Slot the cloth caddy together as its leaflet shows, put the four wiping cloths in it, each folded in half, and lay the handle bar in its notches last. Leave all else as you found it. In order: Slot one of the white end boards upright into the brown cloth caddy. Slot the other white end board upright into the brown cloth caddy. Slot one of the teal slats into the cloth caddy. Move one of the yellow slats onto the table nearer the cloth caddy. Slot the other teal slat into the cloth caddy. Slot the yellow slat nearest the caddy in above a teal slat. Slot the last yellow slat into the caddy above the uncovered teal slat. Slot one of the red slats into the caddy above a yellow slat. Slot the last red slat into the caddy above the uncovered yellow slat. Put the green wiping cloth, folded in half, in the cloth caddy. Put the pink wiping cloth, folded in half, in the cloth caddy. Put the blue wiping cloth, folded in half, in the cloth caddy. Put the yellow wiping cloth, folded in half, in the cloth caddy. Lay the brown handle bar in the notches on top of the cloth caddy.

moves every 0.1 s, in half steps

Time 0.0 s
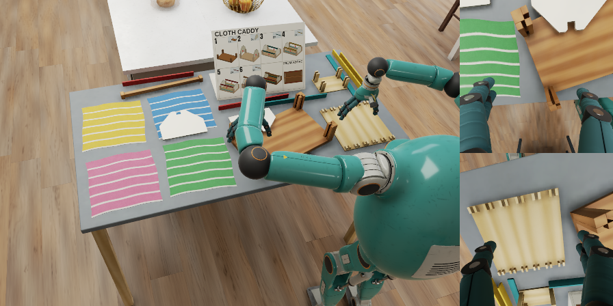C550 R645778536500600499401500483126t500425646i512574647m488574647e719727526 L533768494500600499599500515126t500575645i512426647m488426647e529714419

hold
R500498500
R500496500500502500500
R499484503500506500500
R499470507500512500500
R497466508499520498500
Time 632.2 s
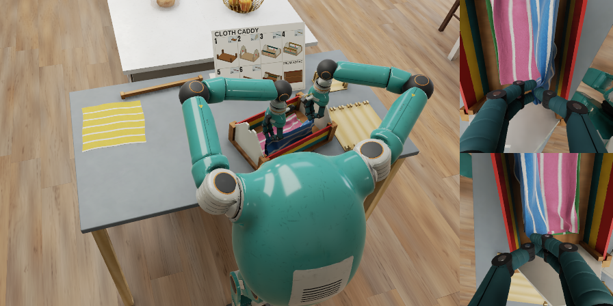C550 R596775527499600501445499584000t500501643i512498645m488501645e665710498 L555778501499600502553502415000t500505642i512492646m488492646e484708478

R489516520501498502500 L488514518
R489516520 L490514517
R488514518503498501500e485502511 L490512517
R488512518 L490512517502498499500
R486512519 L487514516503498501500
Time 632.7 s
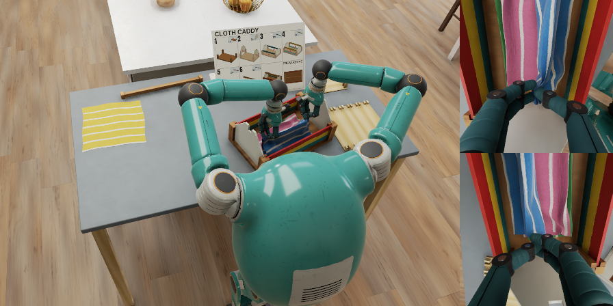C550 R592779533498600502444497583000t500501643i512498645m488501645e662711501 L551782506498600503554503416000t500505642i512492646m488492646e483711479

R489516520500498500500 L487514516
R489516520 L490512517500498500500
R488514518503498501500 L490512517
R488514518 L490512517503498501500
R488514518 L488512518e500500500
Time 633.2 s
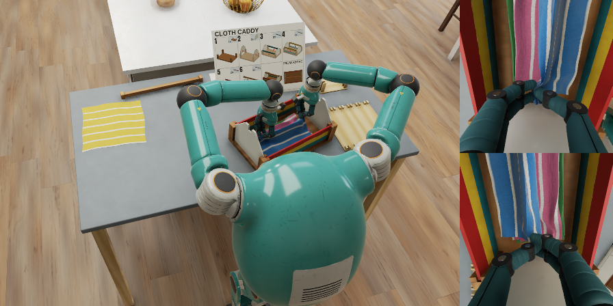C550 R589783538498600503443496582000t500501643i512498645m488501645e657714504 L548785511497600504556504417000t500505642i512492646m488492646e482713479

R488514518501498502500 L490514517503498501500
R488514518 L490514517
R490516517503498501500 L489516516501498502500
R492518517503498501500 L490514513
R491516515503498501500 L494512511503498501500
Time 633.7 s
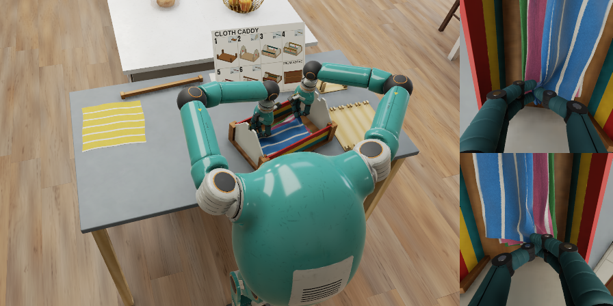C550 R585788543497600504442495581000t500501643i512498645m488501645e654717506 L545789515496600505557506418000t500505642i512492646m488492646e482715479

R491512510 L495510509
R496508506 L496506506
Rt500493503i500506502m500503501
R500502500
hold
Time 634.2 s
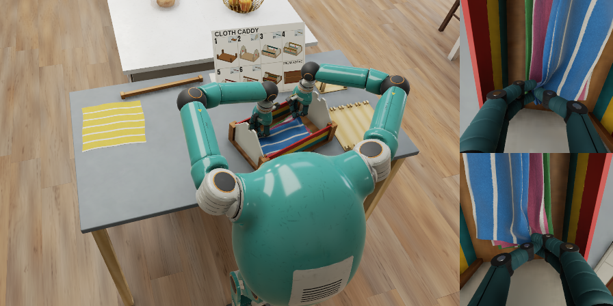C550 R584790544496600505441494581000t500500643i512500646m488503647e653718507 L544791517496600506558507419000t500505642i512492646m488492646e482716479

Rt500497501i500503500m500500499
Rt500496501
Ri500504501m500500499
Rm500499500
Rt500496501i500503501
hold
Rt500496501i500504501
Rt500496501m500501500
Rt500492502i500508502m500504501 Lt500490495i500511495m500512494
Rt500484502i500516503m500512501 L500502500t500503500i500499499m500500498
Rt500477503i500519503m500516501 Lt500515503i500489501m500489500
Rt500478503i500519503m500517501 Lt500517504i500487501m500487501
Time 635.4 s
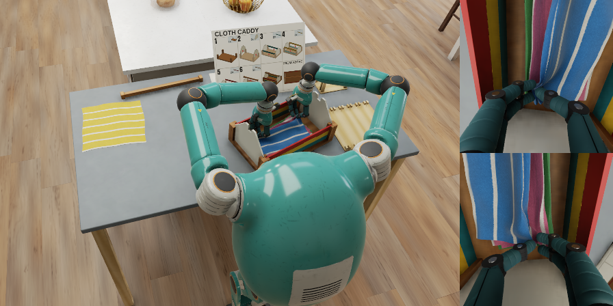C550 R584790544496600505441494581009t500486644i512512647m488512647e653718507 L544791517496600506558507419002t500509643i512490646m488490645e482716479

Rt500489501i500512501 Lt500515503i500488501m500488501
Ri500507500m500505500 Lt500506501i500494500m500494500
Rt500501500i500503499 Lm500498500
Ri500500499
hold
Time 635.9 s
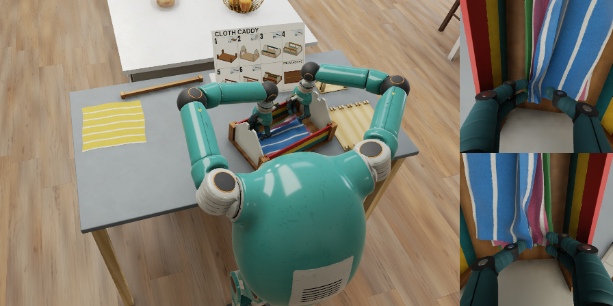C550 R584790544496600505441494581029t500476645i512523647m488522647e653718507 L544791517496600506558507419026t500522646i512479646m488479646e482716479

Ri500499500
Rm500499500
hold
Rt500501501i500499500
hold
hold
Rt500501500
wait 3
R498498501 L498498501
R497496503501500502500 L497496503
R497492503 L496494506
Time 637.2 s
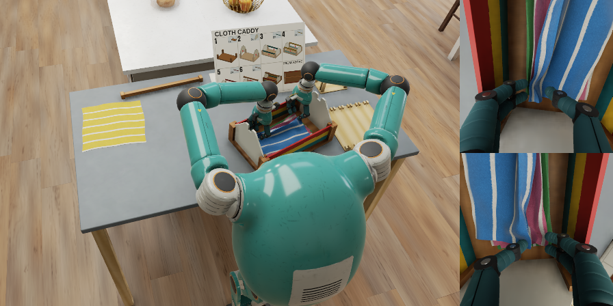C550 R584789545496600505441494581026t500478646i512521647m488521647e653718507 L544791517496600506558507419026t500522646i512479646m488479646e482716479

R498488505500502500500 L495490509500502500500
R494484507 L493486509500504500500
R494482507500502500500 L493482509
R496482506 L495482509497502499500
R498482505500502500500 L496482506
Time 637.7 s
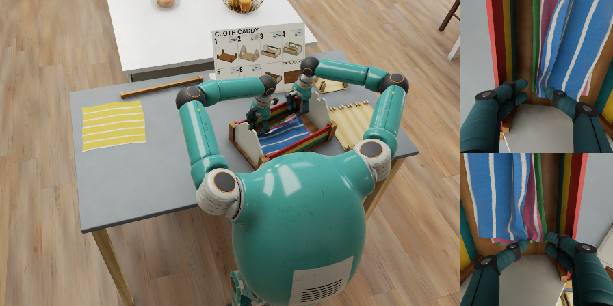C550 R583785546496600505443493582026t500478646i512521647m488521647e651717507 L542786519497600504556506417026t500522646i512479646m488479646e481714479

R499484503 L498482505
R499486503497502499500 L498484505500502500500
R499488503 L497488503
L497494503
R498498501
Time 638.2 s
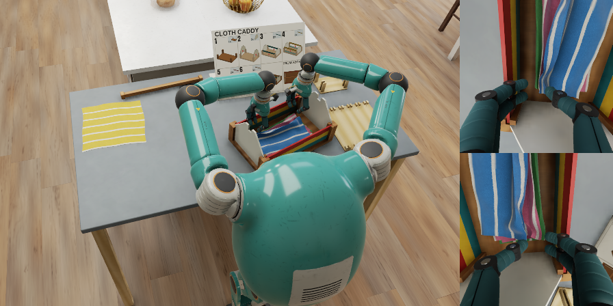C550 R582782547496600504443495582026t500478646i512521647m488521647e650716508 L542783520497600504555506417026t500522646i512479646m488479646e481713478

L500500500
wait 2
R500498500 L500498500
R502494499 L500494500
R504484498 L501482497
R503474497e501480497 L503472497497502499500
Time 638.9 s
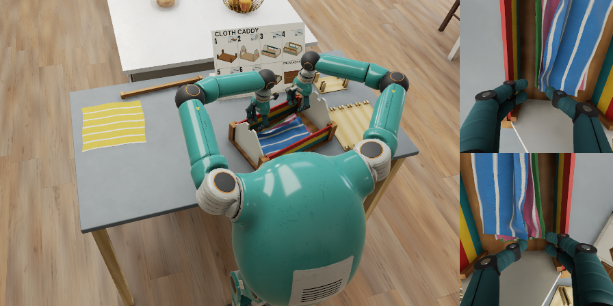C550 R583779547496600504443495582026t500478646i512521647m488521647e651715507 L542780520497600504555505417026t500522646i512479646m488479646e481712478

R502462495499502498500 L503460497e500476496
R504456494 L502454495e499470494
R504450494499502498500 L504448494499502498500e499470494
R502454490 L503452492497502499500
R500450491 L499450492
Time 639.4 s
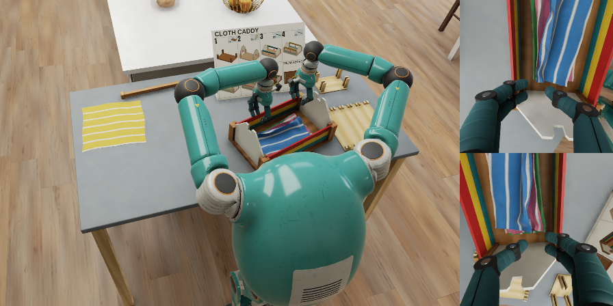C550 R584767545498600503445496583026t500478646i512521647m488521647e651709506 L543767518498600503554503416026t500522646i512479646m488479646e481705477

R500450489 L499448492
R498452490 L498450490
R498454490 L498452490
R499460492 L499458492
R499468494 L499466494
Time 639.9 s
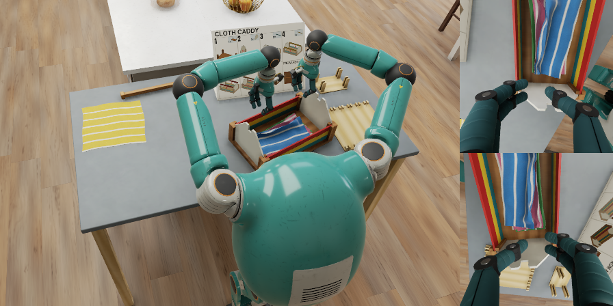C550 R583754542498600503444496583026t500478646i512521647m488521647e651704505 L542755516498600503554503416026t500522646i512479646m488479646e480699475

R498482496 L498482496
R499492498 L499492498
hold
L500498500
hold
hold
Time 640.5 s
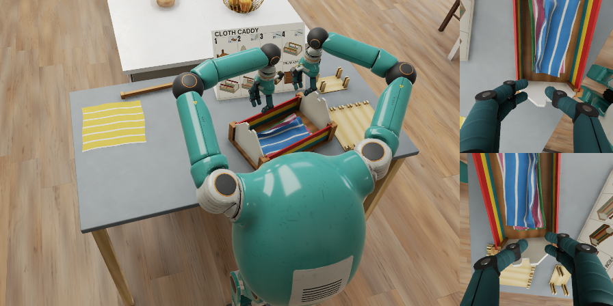C550 R583753542498600503445496583026t500478646i512521647m488521647e651703505 L542753516498600502554503416026t500522646i512479646m488479646e480697474

R498500501t500505500i500495500m500495500 L498500501t500495500i500504500m500504500
R494500501500502500500i500494500m500494500 L493500503500502500500m500505500
R485500500500504500500t500505500i500494500m500494500 L477500508500504500500t500494500i500504500m500505500
R472498501498506501500t500505500i500494500m500494500 L462500514500508500500t500494500i500505500m500505500
R460498502498510501500t500505500i500494500m500494500 L450498520499510498500t500495500m500505500
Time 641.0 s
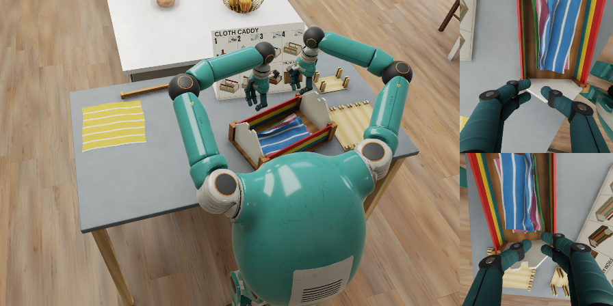C550 R580752542498600503447497585014t500484646i512515647m488515647e648703506 L538752517498600503551503414015t500516646i512483646m488484647e477698473

R450496504500512500500t500505500e456490515 L440498524499512498500t500495500i500505500m500505500e466502486
R446496506500512500500t500506498i500495498m500495498 L437498525500512500500i500505500m500505500
R445496504500514500500t500502500i500498500m500499500 L437496525501512502500t500498499i500501500m500501500
R445498504500514500500 L439498524500514500500t500493497i500505498m500505498
R443496505500514500500 L439498524500514500500t500500499i500502500m500501500
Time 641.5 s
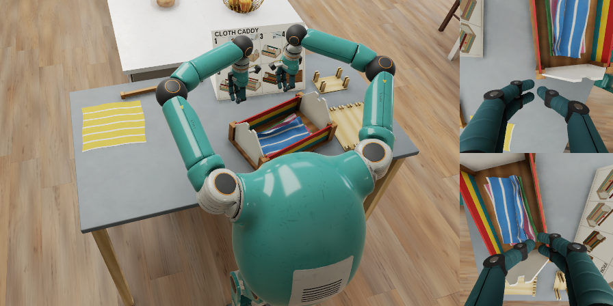C550 R564751543499600502459497591004t500489645i512510647m488510647e635701510 L519752524499600502539503408001t500508644i512490646m488491646e468700470

R443496505500514500500 L436496523500512500500t500502501
R443496505500514500500 L436496523500512500500
R443496505500512500500 L438498523500512500500
R445496504500512500500 L439498524501512502500
R445496504501514502500e445492500 L439498524501512502500
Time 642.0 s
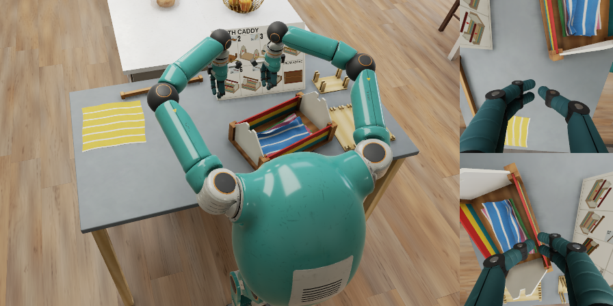C550 R548750543499600502471498596004t500489646i512510647m488510647e619701512 L501751531499600502528503404004t500511645i512490646m488490647e462702467

R447496503501514502500 L440498524500512500500
R458498503500510500500 L448496520500512500500e492498492
R468498503500506500500 L457496516502510499500
R483498501 L474498511
R494500501500502500500 L489502505501502502500
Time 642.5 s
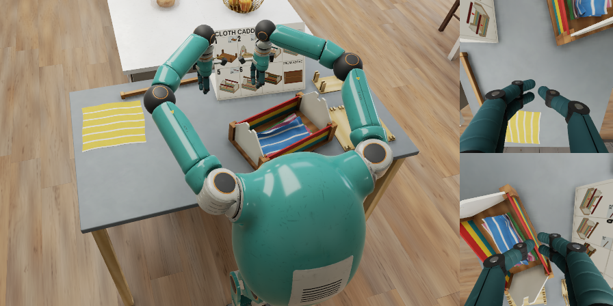C550 R539750544499600502478498597004t500489646i512510647m488510647e608700511 L490750535500600503520503402004t500511646i512490646m488490647e460703466

hold
R500500500 L500498500500500500500
hold
hold
hold
B500502500
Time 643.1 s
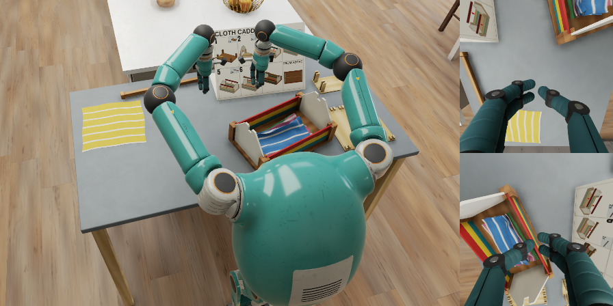C550 R539750544499600502478498598004t500489646i512510647m488510647e607700511 L490750535499600503519503402004t500511646i512490646m488490647e460703466

B501506500
B502511500
B503516501
B503520501
B503523501
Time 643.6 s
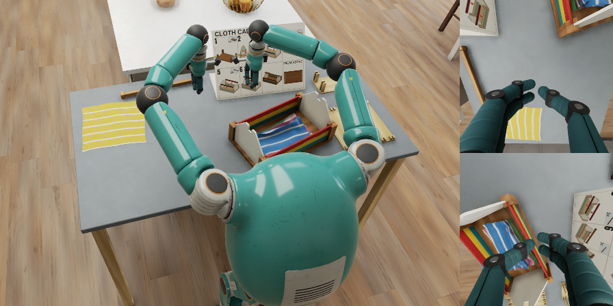C550 R532750543499600502478498598004t500489646i512510647m488510647e601700510 L483750534499600503520503402004t500511646i512490646m488490647e453703465

B504526501
B505529501
B505532501
B505534501
B506536501
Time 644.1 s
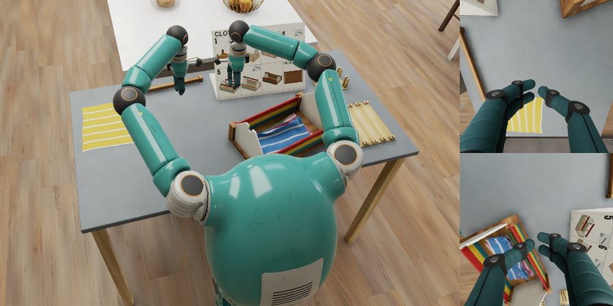C550 R515750541499600502478498598004t500489646i512510647m488510647e584700508 L466750532499600503520503402004t500511646i512490646m488490647e436703462

B506537501
B506537501
B506536501
B505536501
B505535501
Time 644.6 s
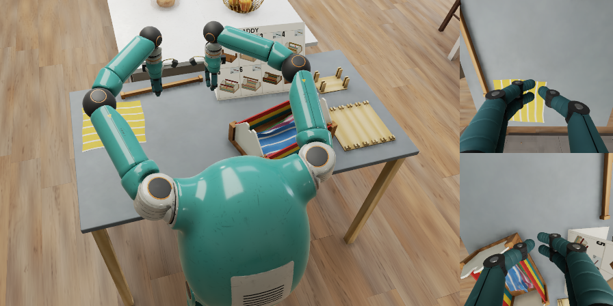C550 R494750538499600502478498597004t500489646i512510647m488510647e563700506 L445750529499600503520503402004t500511646i512490646m488490647e416703459

B505534501
B505531501
B505528501
B504525501
B503522501
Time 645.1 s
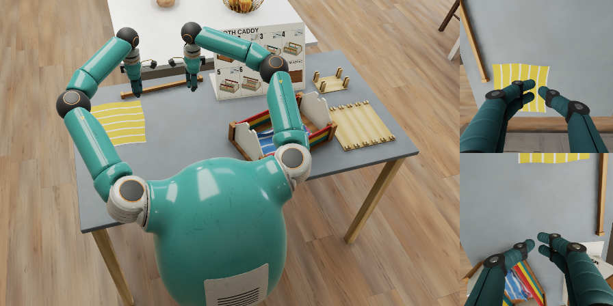C550 R478750536499600502477498597004t500489646i512510647m488510647e545700504 L429750526500600503521503402004t500511646i512490646m488490647e399703457

B503518501
B502514501
B501510500
L503500501 B501505500
hold
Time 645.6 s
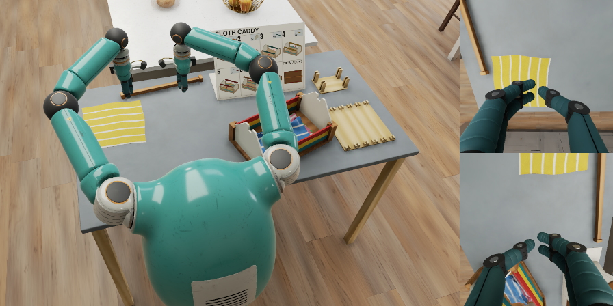C550 R469750535499600502477498597004t500489646i512510647m488510647e538700503 L420750525500600503521503402004t500511646i512490646m488490647e392703455

B500501500
hold
B500503500
B501504500
B501505500
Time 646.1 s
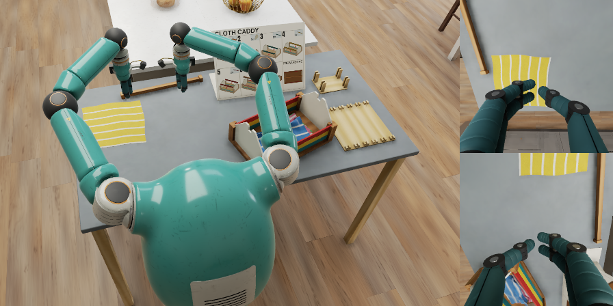C550 R469750534499600502477498597004t500489646i512510647m488510647e537700502 L420750525499600503521503402004t500511646i512490646m488490647e391703455

B501505500
B501506500
B501507501
B501508501
B501508500
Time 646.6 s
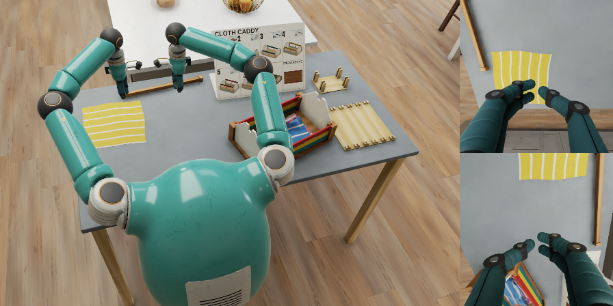C550 R465750534499600502477498597004t500489646i512510647m488510647e534700502 L416750524499600503521503402004t500511646i512490646m488490647e387703455

B501508500
B502509500
B502510500
R498500501 B502510500
B501510501
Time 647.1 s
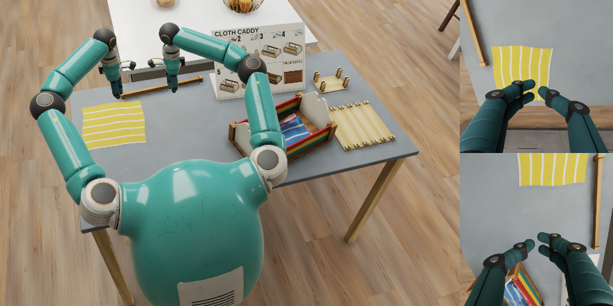C550 R459750533499600502477498597004t500489646i512510647m488510647e528700501 L410750524499600503521503402004t500511646i512490646m488490647e382703454

B501510501
B502510500
B502510500
B502511500
B501511501
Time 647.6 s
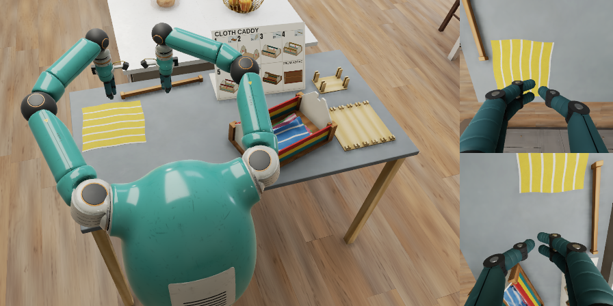C550 R454750533499600502477498597004t500489646i512510647m488510647e523700501 L405750523499600503521503402004t500511646i512490646m488490647e376703453

B501510501
B502509500
B502509500
B501509500
B501509500
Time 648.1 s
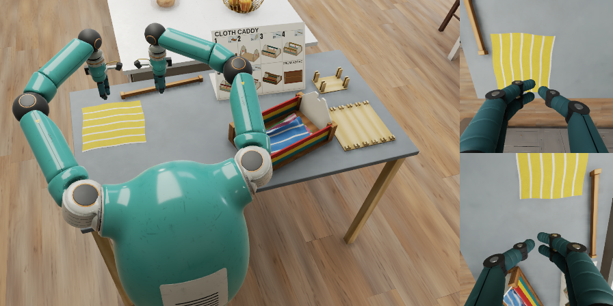C550 R448750532499600502476498597004t500489646i512510647m488510647e517700500 L399750522499600503522503402004t500511646i512490646m488490647e371703452

B501508500
B501507501
B501507501
B501506500
B501505500
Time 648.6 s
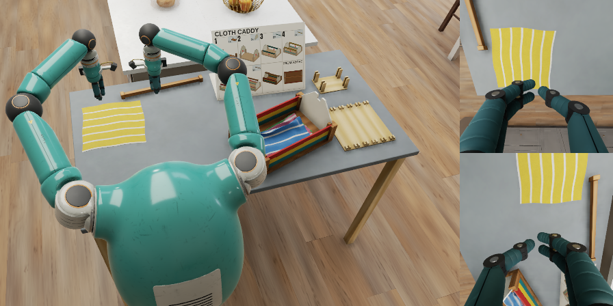C550 R444750531499600502476498597004t500489646i512510647m488510647e513700499 L395750521499600503522503402004t500511646i512490646m488490647e367703451

B501504500
B501504500
hold
B500502500
hold
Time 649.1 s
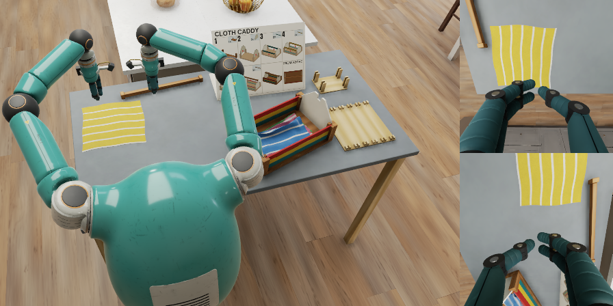C550 R442750531499600502476498597004t500489646i512510647m488510647e511700499 L393750521499600503522503402004t500511646i512490646m488490647e365703451

hold
hold
hold
hold
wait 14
R498514501e500522511 L501514502e495522509
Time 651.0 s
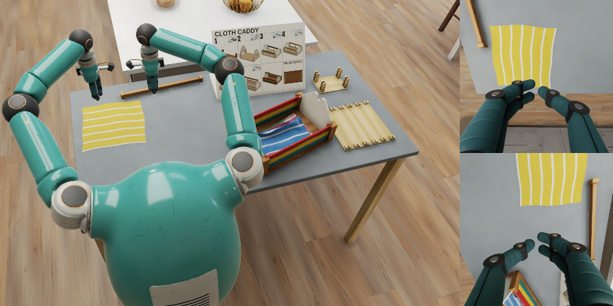C550 R442750531499600502476498597004t500489646i512510647m488510647e511700499 L393750521499600503522503402004t500511646i512490646m488490647e365703451

R499534503497500499500e500556526 L499534503497500499500e486556519
R499552503495500498500e501584539 L499554503495500498500e477584527
R499554503e504590540 L497554503497500499500e474590526
R500550500e504586535 L500550500e476586521
R501536497e503572527 L501536497e482572519
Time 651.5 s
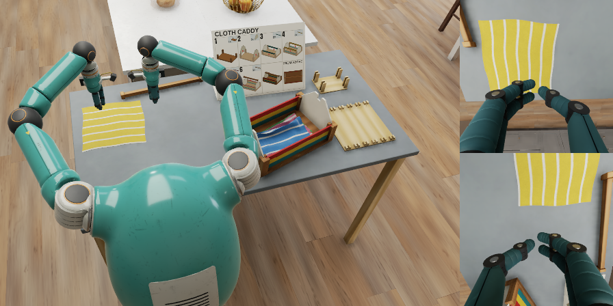C550 R442764531500600500477500597004t500489646i512510647m488510647e512722508 L393764522500600500522500402004t500511646i512490646m488490647e359724457

R501534497e499568522 L501534497e487568516
R500530500e497560519 L500530500e491558515
R500530500e496556517 L500530500e493556514
R499532498e496560515 L499532498e493560514
R499536498502500499500e493564514 L501534497501500502500e495564513
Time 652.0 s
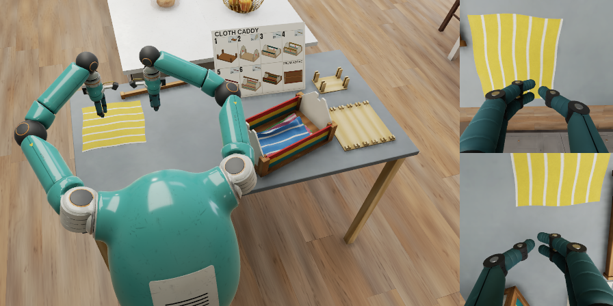C550 R442773531500600500477500597004t500489646i512510647m488510647e511739513 L393774521500600501522501402004t500511646i512490646m488490647e356741461

R499534498e492564512 L502534499503500501500e497564514
R499530498503498501500e491562510 L502532499e499560513
R500524500e493550509 L499524498e500546509
R502512499e496524506 L500510500e501520506
R501500497 L500500500501500502500e502504504
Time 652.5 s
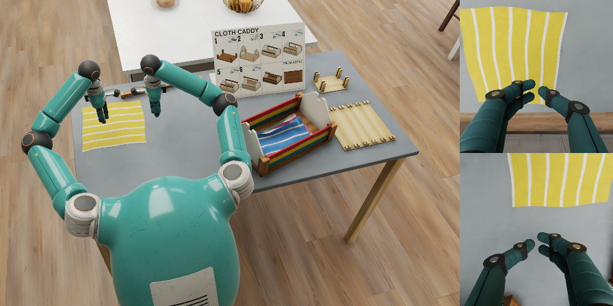C550 R442780531499600502476498597004t500489646i512510647m488510647e509753516 L393780521500600502522502402004t500511646i512490646m488490647e356754464

hold
hold
L500506500
hold
hold
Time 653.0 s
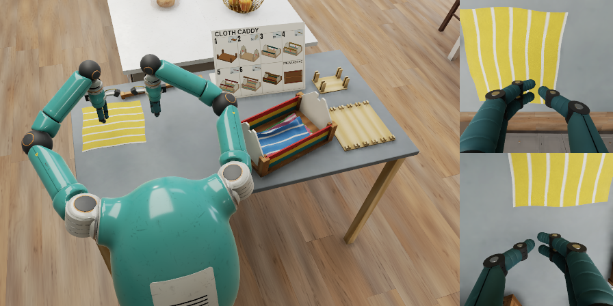C550 R442780531499600502476498597004t500489646i512510647m488510647e509753516 L393780521499600503521503402004t500511646i512490646m488490647e356754464

hold
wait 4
R499502503 L498502501
R497504503e502490499 L497504503e497490497
R491508508e499482498 L491508508e492482492
R482512514e492480497 L483512512e492482492
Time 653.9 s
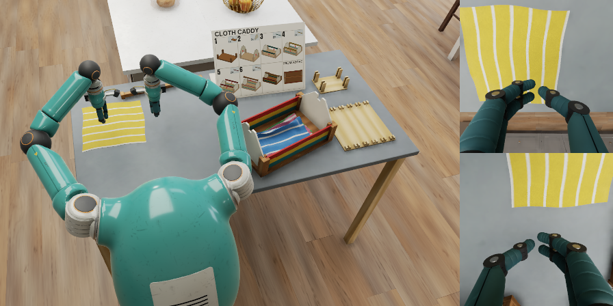C550 R442780531499600502476498597004t500489646i512510647m488510647e509751516 L392781521499600502521503402004t500511646i512490646m488490647e355752463

R474520520e485482496 L474518520e492484491
R470524526e478484494 L469522524e491486489
R467524530503500501500e472484495 L467524525502500499500e496488495
R466524528 L465524526e497498497
R468524527 L465524526
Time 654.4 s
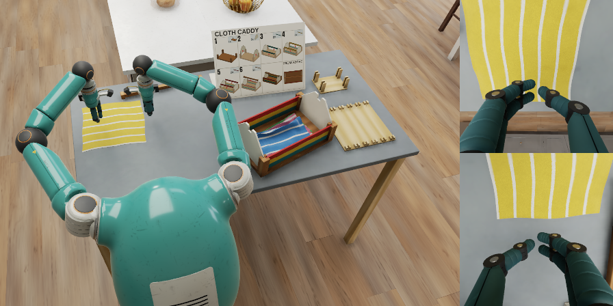C550 R433787538499600502476497597004t500489646i512510647m488510647e502747514 L384787528499600503522503402004t500511646i512490646m488490647e354749461

R467524530 L467526525
R466524528 L468524527
R466524528 L465524526
R468522527 L467524525500498500500
R468522527503498501500 L469524524
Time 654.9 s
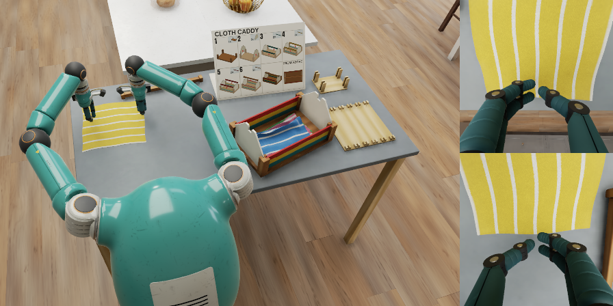C550 R423793546499600502476498597004t500489646i512510647m488510647e490749511 L374793535500600502522502403004t500511646i512490646m488490647e355752463

R471520523 L473520523
R477516518 L479516516
R488510512 L489510509
R495504504 L495504504
R498500501
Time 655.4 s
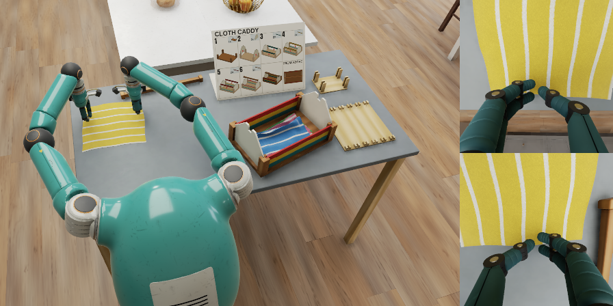C550 R419797550499600503475497597004t500489646i512510647m488510647e481750507 L370797539500600502522502403004t500511646i512490646m488490647e357754465

hold
hold
Lt500510500i500502500m500502500
Lt500513501
Lt500518502
Lt500519502
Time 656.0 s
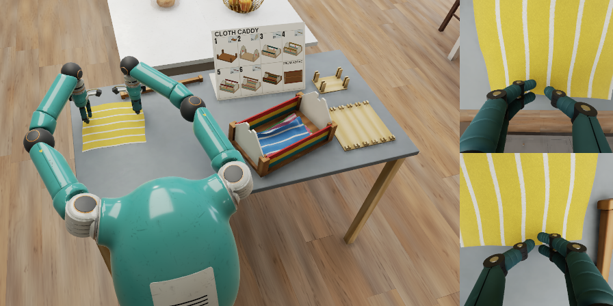C550 R418797550499600503475497597004t500489646i512510647m488510647e481750507 L370797539500600503522503403015t500524647i512492646m488492647e357754465

Lt500518501
Lt500517499
Lt500516498
hold
hold
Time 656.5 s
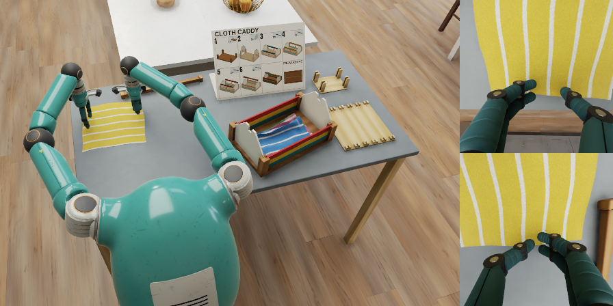C550 R418797549499600503475497597004t500489646i512510647m488510647e481750507 L370797539500600503522503403038t500548646i512492646m488492647e357754465

hold
Rt500489500i500498500m500498500
Rt500487501
Rt500482502
Rt500481502
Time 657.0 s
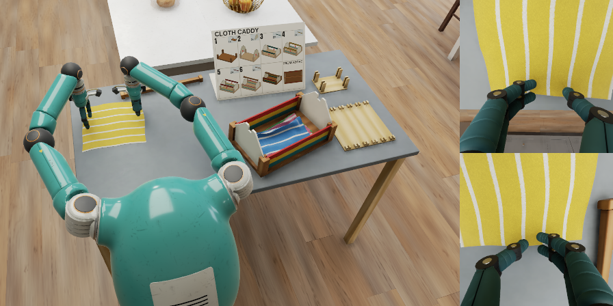C550 R418797550499600503475497597015t500476647i512508647m488509647e481750507 L370797539500600503522503403042t500551646i512492646m488492647e357754465

Rt500482501
Rt500483499
Rt500485498
Rt500489498
hold
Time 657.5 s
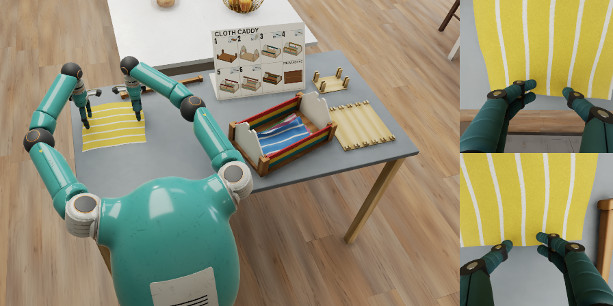C550 R418797550499600503475497597040t500451646i512508647m488509647e481750507 L370797539500600503522503403042t500551646i512492646m488492647e357754465

hold
R498508501 L500508500
R497514499 L500514500
R497518499 L498516501
R497516499 L498514501
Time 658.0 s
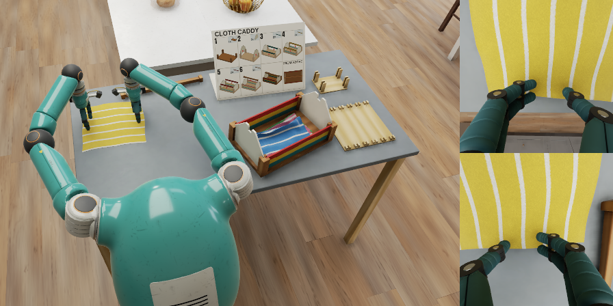C550 R418800549499600503475497597042t500448646i512508647m488509647e481751507 L370799539500600503522503403042t500551646i512492646m488492647e357755465

R497514499 L500514500
R498510501 L500510500
R498506501 L500506500
hold
hold
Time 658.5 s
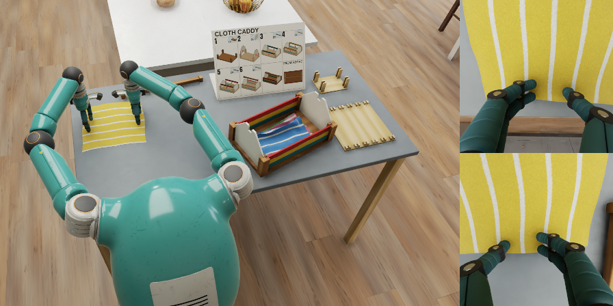C550 R417802549499600503475497597042t500448646i512508647m488509647e480753507 L370802539500600503522503403042t500551646i512492646m488492647e357756465

hold
R500502500 L500502500
R500506500 L500508500
R501508502 L500512500
R501508502 L500512500
R500508500 L500514500
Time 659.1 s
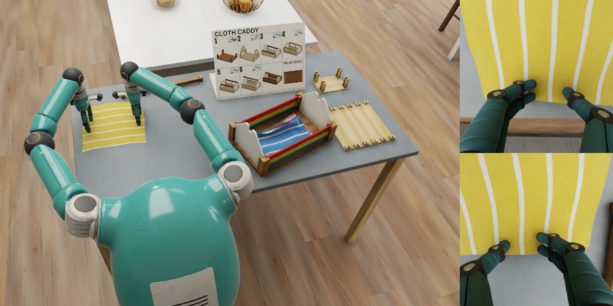C550 R417803549499600503475497597042t500449646i512508647m488509647e481753507 L370803539500600503522503403042t500552646i512492646m488492647e356757465

R500510500
R498510501 L500514500
R499512503t500499500
Rt500498500
Rt500496501
Rt500494501
